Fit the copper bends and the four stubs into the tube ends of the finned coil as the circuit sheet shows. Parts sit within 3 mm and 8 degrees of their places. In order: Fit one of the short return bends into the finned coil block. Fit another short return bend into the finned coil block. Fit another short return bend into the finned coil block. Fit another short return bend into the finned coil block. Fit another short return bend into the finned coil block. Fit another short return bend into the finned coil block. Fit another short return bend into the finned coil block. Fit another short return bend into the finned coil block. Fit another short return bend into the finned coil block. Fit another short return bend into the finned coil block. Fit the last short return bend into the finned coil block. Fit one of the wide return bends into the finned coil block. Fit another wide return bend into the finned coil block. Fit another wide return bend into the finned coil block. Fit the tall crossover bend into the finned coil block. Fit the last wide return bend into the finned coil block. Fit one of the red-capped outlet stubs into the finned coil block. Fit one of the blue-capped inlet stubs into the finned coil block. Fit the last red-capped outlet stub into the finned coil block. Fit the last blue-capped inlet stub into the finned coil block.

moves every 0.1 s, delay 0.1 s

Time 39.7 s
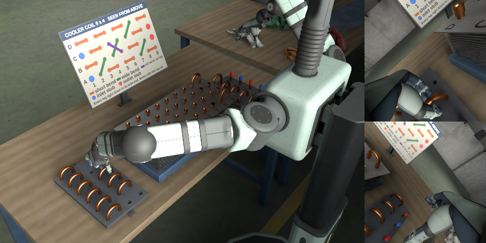C539 R569679608500600500424500565080t513490603i518589604m503590605r489590602e577595543 L431732478514598513574498433019t512497605i517465597m504465594r492473557e477642409

hold
Lt500488500
Lt501491500
Lt501491500
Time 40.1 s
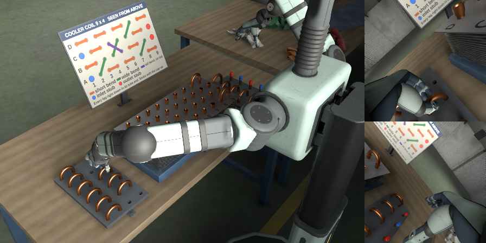C539 R568679608500600500424500565080t513490603i518589604m503590605r489590602e577595543 L431732478514598513574498433008t512486605i517465597m504465594r492473557e477642409

hold
Lt501492500i500502500m500501499
Lt501492500i500503499m500502498
Lt501491499i500504498m500503497
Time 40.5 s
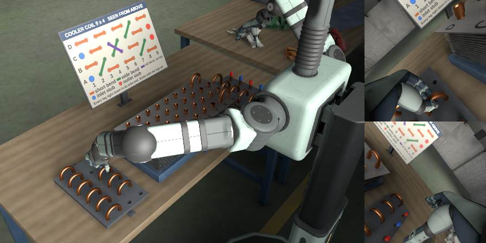C539 R569679608500600500424500565080t513490603i518589604m503590605r489590602e577595543 L431732478514598513574498433007t512483606i517464598m504464595r492473557e477642409

Lt501490499i500504497m500504497
hold
hold
L501494500
L501486500
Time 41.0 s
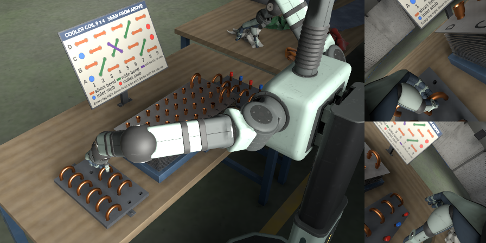C539 R569679608500600500424500565080t513490603i518589604m503590605r489590602e577595543 L431732478514598513574498433006t512484606i517465598m504465594r492473557e477642409

L502475500e504494491
L503466500
L504455501
L506448504
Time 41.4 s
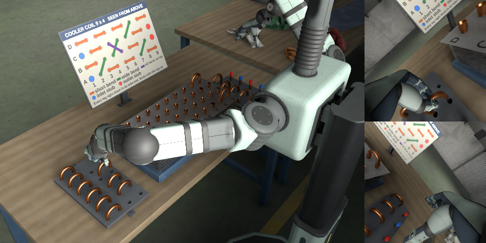C539 R568679608500600500424500565080t513490603i518589604m503590605r489590602e577595543 L431723478514598513574499433006t512484606i516465598m504465594r492473557e479640405

L511447509500500500500
L517450514
L524457521500500500500
L529464528
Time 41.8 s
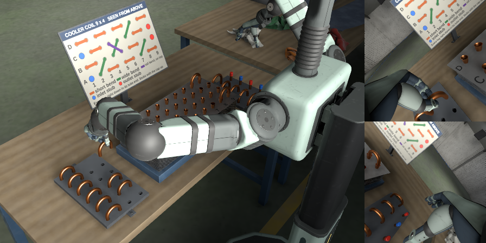C539 R569679608500600500424500565080t513490603i518589604m503590605r489590602e577595543 L435702482513598514574499433006t512484606i516465598m504465594r492473557e482632401

L534473533
L538480536500500500500
L540485538e497482529
L540488539501500501500e497483534
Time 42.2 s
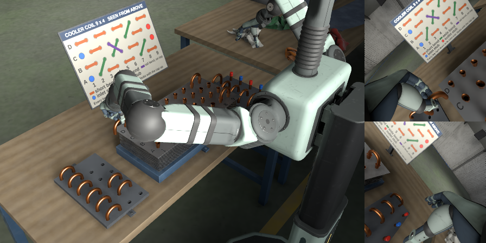C539 R568679608500600500424500565080t513490603i518589604m503590605r489590602e577595543 L449690495513598513575499433006t512484606i516465598m504465594r492473557e482623408

L540493539e499482539
L540495539e501482543
L541496539e504484546
L541497539e507485549
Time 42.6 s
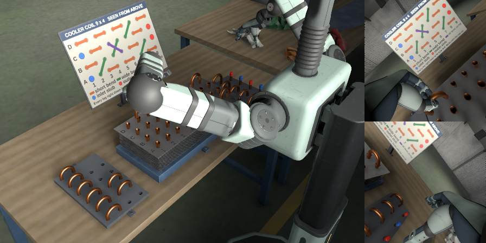C539 R569679608500600500424500565080t513490603i518589604m503590605r489590602e577595543 L465687512513598514575500433006t512484606i516465598m504465594r492473557e481615424

L541499539e510487551
L540499539e513490551
L540500539e516493551
L540501539501500501500e519496551
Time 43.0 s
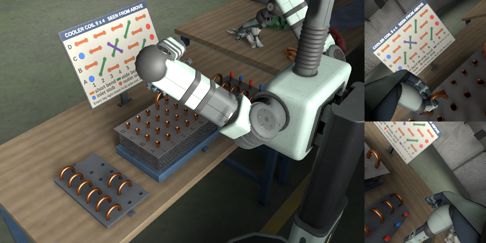C539 R569679609500600500424500565080t513490603i518589604m503590605r489590602e577595543 L482686529513598514575500433006t512484606i516465598m504465594r492473557e485609444

L540502539e522499550
L540503539
L540504538
L538505536
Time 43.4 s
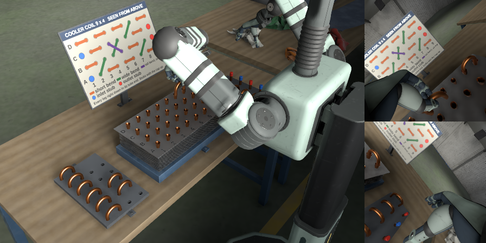C539 R569679609500600500424500565080t513490603i518589604m503590605r489590602e577595543 L499687547512598514575501434006t512484606i516465598m504465594r492473557e495608465

L532507531
L525509524
L514511513
L506512504
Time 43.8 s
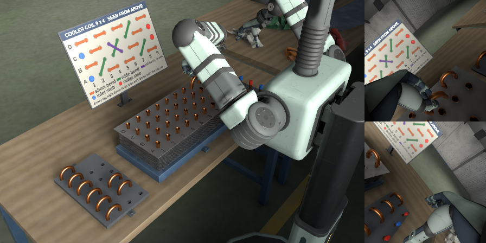C539 R569679609500600500424500565080t513490603i518589604m503590605r489590602e577595543 L513691561512598514575501434006t512484606i516465598m504465594r492473557e506610481

L501508499
hold
hold
hold
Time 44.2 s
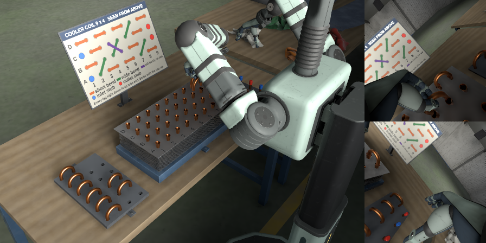C539 R569679609500600500424500565080t513490603i518589604m503590605r489590602e577595543 L514694562512598514575501434006t512484606i516465598m504465594r492473557e507613483

hold
hold
L499499497
hold
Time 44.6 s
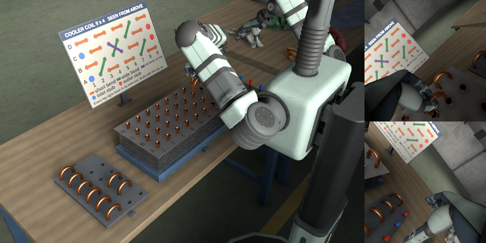C539 R569679609500600500424500565080t513490603i518589604m503590605r489590602e577595543 L514694562512598514575501433006t512484606i516465598m504465594r492473557e507613484

L499499497
hold
hold
hold
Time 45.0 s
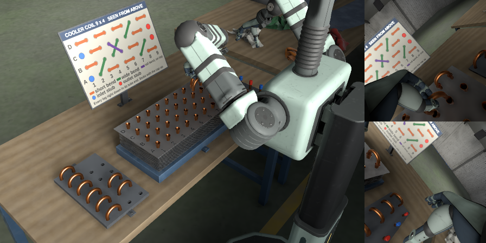C539 R569679609500600500424500565080t513490603i518589604m503590605r489590602e577595543 L514694562512598514575501433006t512484606i516465598m504465594r492473557e507613483

L500501499499502499500
L500503499498504498500
L499504499497505497500
L499504499497504496500
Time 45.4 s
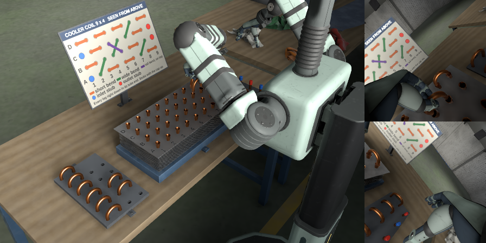C539 R569679609500600500424500565080t513490603i518589604m503590605r489590602e577595543 L514695562514598512572498431006t512484606i516465598m504465594r492473557e506613483

L500505499
L501506499500501499500
L501506499
L500506498
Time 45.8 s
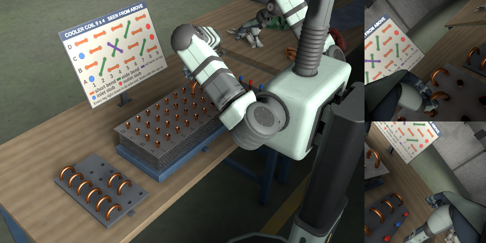C539 R569679609500600500424500565080t513490603i518589604m503590605r489590602e577595543 L514698562518598509570494429006t512484606i516465598m504465594r492473557e504615483

L500507498
L500507498
L499504500498500498500
L499501500496500496500
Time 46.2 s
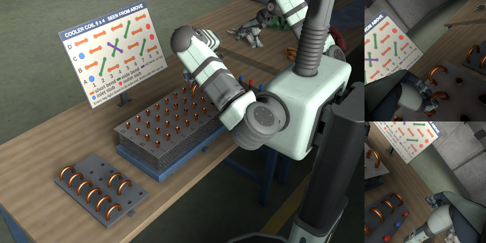C539 R569679609500600500424500565080t513490603i518589604m503590605r489590602e577595543 L514701562518598509570494429006t512484606i516465597m504465594r492473557e504617484

hold
hold
hold
Lt499506499i500501500m500501500
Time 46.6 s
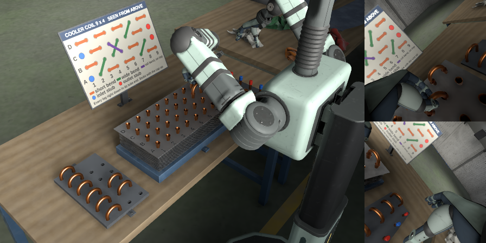C539 R569679609500600500424500565080t513490603i518589604m503590605r489590602e577595543 L514701562521598506569489429006t512484606i516465597m504465594r492473557e504617484

Lt500511499m500501499
Lt503513499m500501499
Lt503513499
Lt501509499
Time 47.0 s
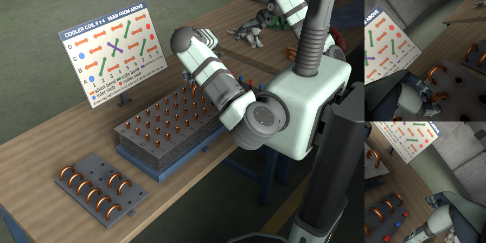C539 R569679609500600500424500565080t513490603i518589604m503590605r489590602e577595543 L514701562521598506570489429016t514495605i516466597m504466593r492473557e504617484

Lt498505499i500499500m500499501
hold
Lt499499500
Lt500498500
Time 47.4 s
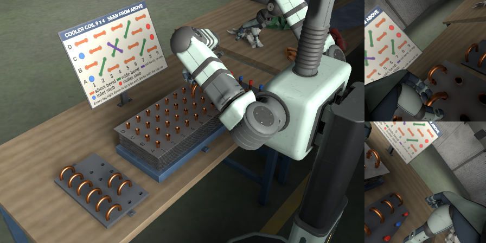C539 R569679609500600500424500565080t513490603i518589604m503590605r489590602e577595543 L514701562521598506570489429023t513501604i516465597m504465594r492473557e504617484

Lt500498500
Lt500498500
Lt500497500
L500498499
L500492499
L499485498e498496496
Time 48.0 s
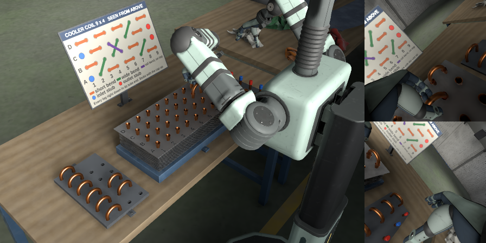C539 R569679609500600500424500565080t513490603i518589604m503590605r489590602e577595543 L514701562521598506570489429019t513497604i516465597m504465594r492473557e504617484

L496480493
L491480486
L482482475
L473486464
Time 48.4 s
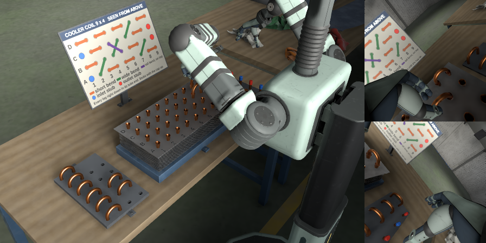C539 R569679609500600499424500565080t513490603i518589604m503590605r489590602e577595543 L512694560521598506569489429018t513496604i516465597m504465594r492473557e502613480

L467490457501499500500
L466493455
L466496455500499501500e476500456
L467498456500499501500
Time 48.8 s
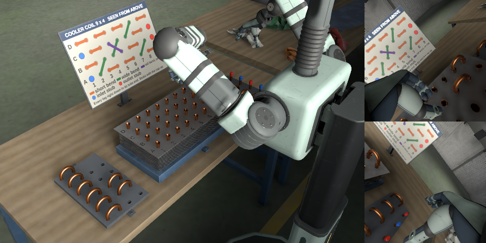C539 R569679609500600499424500565080t513490603i518589604m503590605r489590602e577595543 L499689544521598507570490429018t513496604i516465597m504465594r492473557e492609463

L467500457501499501500
L466502457501499501500
L466504456
L466505456500499501500
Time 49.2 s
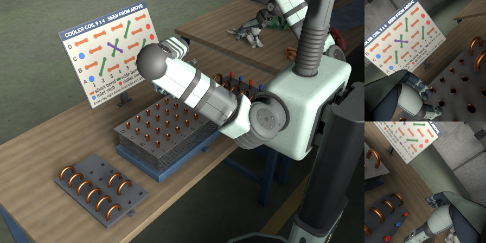C539 R569679609500600499424500565080t513490603i518589604m503590605r489590602e577595543 L485689526519598509571493430018t513496604i516465597m504465594r492473557e484611442

L467507456501499501500e491519452
L467508457501499501500e493523453
L467511457500499502500
L468512458501499502500
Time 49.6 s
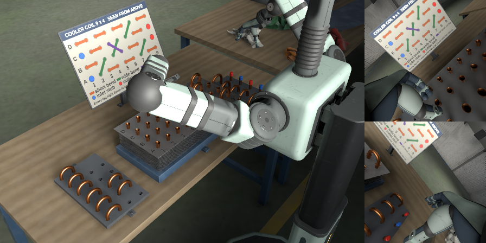C539 R569679608500600500424500565080t513490603i518589604m503590605r489590602e577595543 L470692507518598510572494431018t513496604i516465597m504465594r492473557e481618421

L469515459501499501500
L469518460501499501500
L469521461
L471524463500499501500
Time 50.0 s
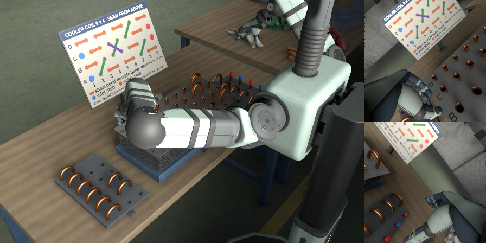C539 R569679608500600500424500565080t513490603i518589604m503590605r489590602e577595543 L456699490516598512573497432018t513496604i516465597m504465594r492473557e482629403

L473529465500499501500
L476534469501499501500
L481539475501499501500
L487540482
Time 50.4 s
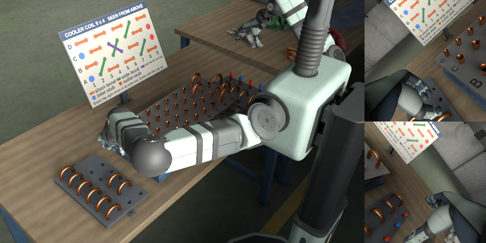C539 R569679608500600500424500565080t513490603i518589604m503590605r489590602e577595543 L444711475515598513574498433018t513496604i516465597m504465594r492473557e485639393

L494532490
L499521497
L501510500
hold
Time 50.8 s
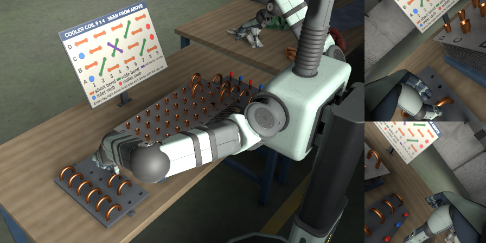C539 R568679608500600500424500565080t513490603i518589604m503590605r489590602e577595543 L440726470514598513574498433018t513496604i516465597m504465594r492473557e483642394

hold
hold
hold
hold
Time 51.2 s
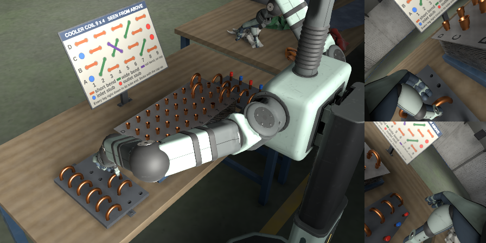C539 R569679608500600500424500565080t513490603i518589604m503590605r489590602e577595543 L440726470514598513575499433018t513496604i516465597m504465594r492473557e483643395

L502498502
hold
hold
hold
L502503499
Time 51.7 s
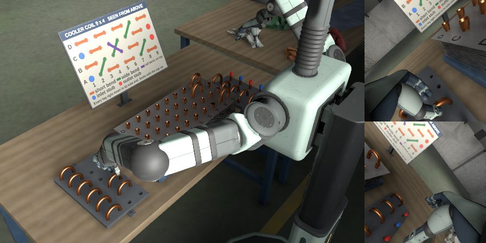C539 R568679608500600500424500565080t513490603i518589604m503590605r489590602e577595543 L440726470514598513575499433018t513496604i516465597m504465594r492473557e483642395

L502508499500500501500
L502510499
L502510499
L503508499
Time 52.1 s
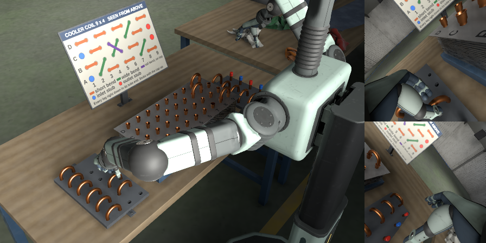C539 R568679608500600500424500565080t513490603i518589604m503590605r489590602e577595543 L440730470513598513575499433018t513496604i516465597m504465594r492473557e483643396

L503506498
hold
L502500499
hold
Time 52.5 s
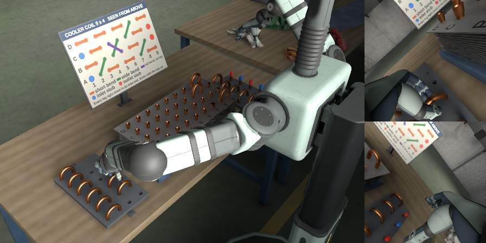C539 R568679608500600500424500565080t513490603i518589604m503590605r489590602e577595543 L441732470513598513575499433018t513496604i516465597m504465594r492473557e482644396

hold
Lt499488500
L501499500
Lt499489500
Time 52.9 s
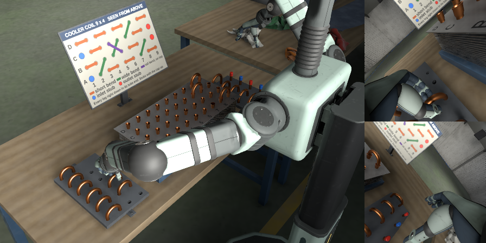C539 R568679608500600500424500565080t513490603i518589604m503590605r489590602e577595543 L441732470513598513575499433013t512491604i516465597m504465594r492473557e482644396

Lt501492500
Lt501493500m500501499
Li500502499
Lt500494500m500502498
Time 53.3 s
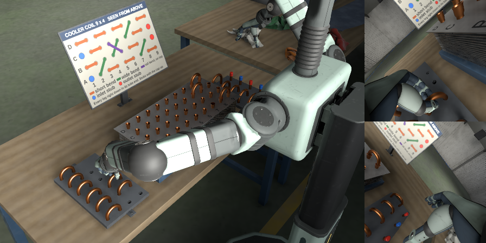C539 R568679608500600500424500565080t513490603i518589604m503590605r489590602e577595543 L441732470513598513575499433007t512484605i516464598m504464594r492473557e482644396

Li500504498m500503498
Lt499494500m500504497
Li500504497
Lt499494500
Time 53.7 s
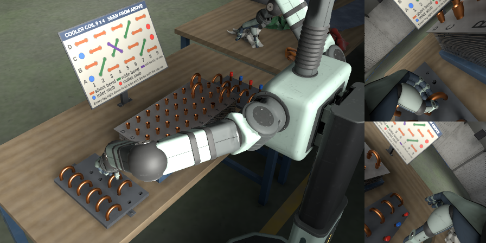C539 R568679608500600500424500565080t513490603i518589604m503590605r489590602e577595543 L441732470513598513575499433007t512485605i517466597m504465594r492473557e482644396

hold
L501498500
L501493500
L502487500e503500495
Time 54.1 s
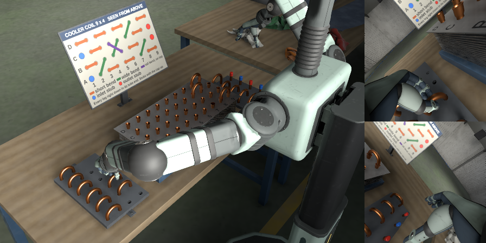C539 R568679608500600500424500565080t513490603i518589604m503590605r489590602e577595543 L441732470513598513575499433007t511486606i517467596m504466594r492473557e482644396

L502476500e506499490
L502466500
L504455501
L507448503
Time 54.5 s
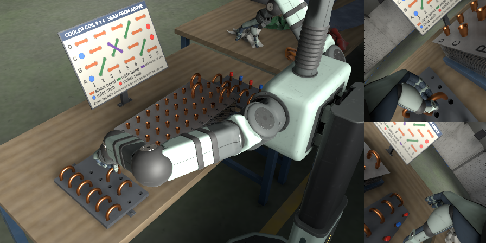C539 R568679608500600500424500565080t513490603i518589604m503590605r489590602e577595543 L441721470513598514575499433006t511486606i517467596m504466593r492473557e485643392

L511446508
L515449514
L522456521
L529463527
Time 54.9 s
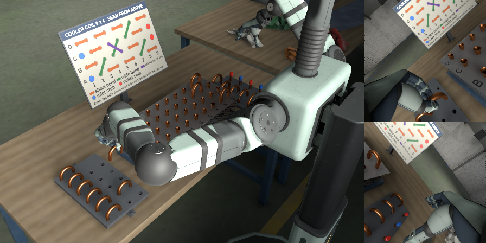C539 R569679608500600500424500565080t513490603i518589604m503590605r489590602e577595543 L446699474513598514575500433006t511486606i517467596m504466593r492473557e487639389

L535472533
L538479536
L540486538500500500500e492472533
L540490539
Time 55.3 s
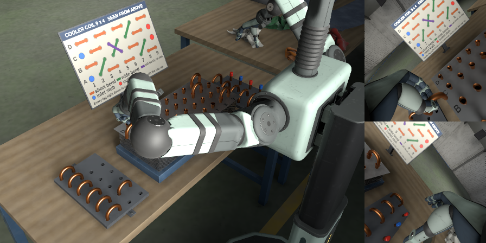C539 R569679608500600500424500565080t513490603i518589604m503590605r489590602e577595543 L460688488513598513575499433006t511486606i517467596m504466593r492473557e485628398

L541493539
L541495539501500500500
L541497540
L541498540
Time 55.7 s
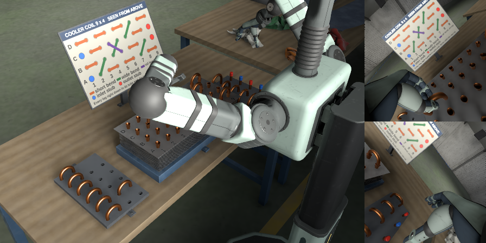C539 R569679608500600500424500565080t513490603i518589604m503590605r489590602e577595543 L477686505513598513575499434006t511486606i517467596m504466593r492473557e483615416

L541499539e508482559
L541501539e512486559
L540502539e517489559
L540503539501500501500e522492557
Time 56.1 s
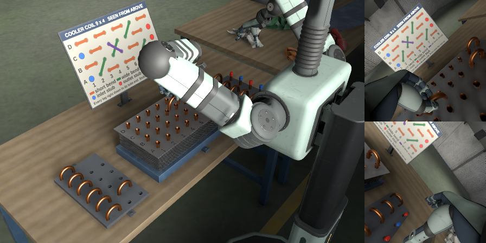C539 R569679609500600500424500565080t513490603i518589604m503590605r489590602e577595543 L494687523513598513575499434006t511486606i517467596m504466593r492473557e487606440

L540504538e524497555
L539505537
L532507531
L525510524
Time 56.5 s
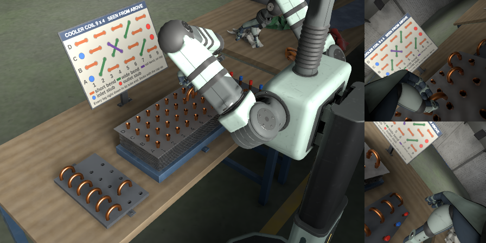C539 R569679609500600500424500565080t513490603i518589604m503590605r489590602e577595543 L510689539512598514575500434006t511486606i517467596m504466593r492473557e497604464

L514512513
L506512505
L501507500
hold
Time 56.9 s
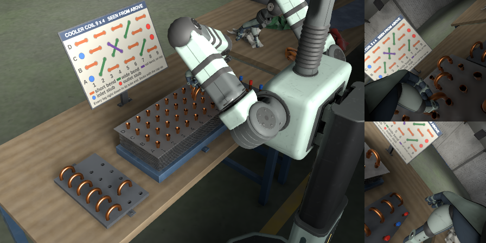C539 R569679609500600500424500565080t513490603i518589604m503590605r489590602e577595543 L516694545512598514575500434006t511486606i517467596m504466593r492473557e503606474

hold
L500499498
hold
hold
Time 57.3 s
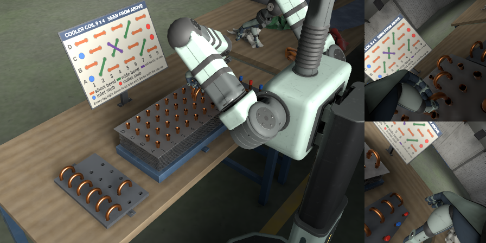C539 R569679609500600500424500565080t513490603i518589604m503590605r489590602e577595543 L515694545512598514575500434006t511486606i517467596m504466593r492473557e502607474

L499499498
L499500497
L499500497
hold
L500499498
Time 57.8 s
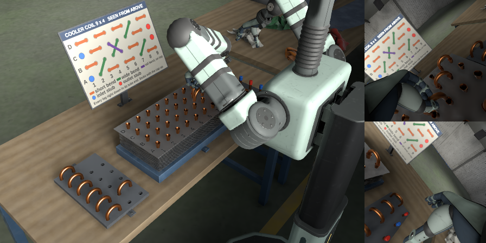C539 R569679609500600500424500565080t513490603i518589604m503590605r489590602e577595543 L515694544512598514575500434006t511486606i517467596m504466593r492473557e502607474

hold
L500500498500500499500
L500502499499501497500
L499503499498502495500
L499504499497503494500
